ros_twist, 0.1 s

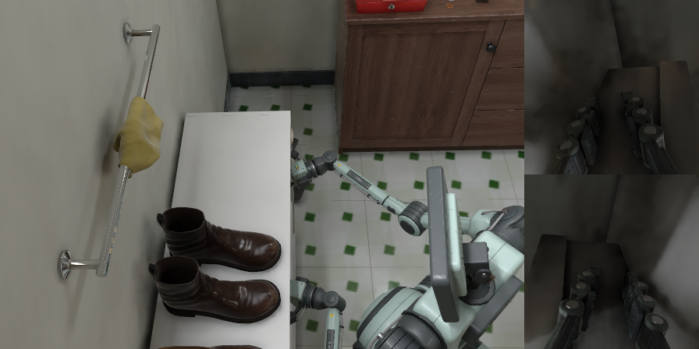R 775 -7 46, 43 87 -25, -18 -19 -97, 26. L 539 236 43, 87 40 -29, 22 22 95, 25. Camera -53 632 1562, 47 -36 -81, -68 -73 -7

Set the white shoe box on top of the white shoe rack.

right_twist: {linear: {x: -0.009, y: 0.004, z: 0.018}, angular: {x: 0.00, y: 0.00, z: 0.00}}
right_gripper: {position: 0.026}
left_twist: {linear: {x: 0.004, y: 0.000, z: 0.018}, angular: {x: 0.00, y: 0.00, z: 0.00}}
left_gripper: {position: 0.026}
